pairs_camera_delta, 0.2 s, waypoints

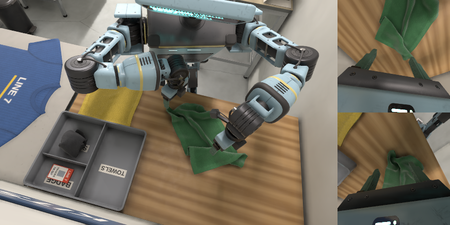R 20 -58 905, -4 46 88, 66 -65 37, 80. L 197 117 746, -6 46 88, 84 -46 30, 90. Base. Camera 1698, 5 -46 -89

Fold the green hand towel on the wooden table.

R: position x=+0 y=+0 z=+0 | L: position x=-1 y=+0 z=+0 rotation rx=+0.0 ry=-0.1 rz=-0.2 | base forward=+0 left=+0 turn_left=+0.0
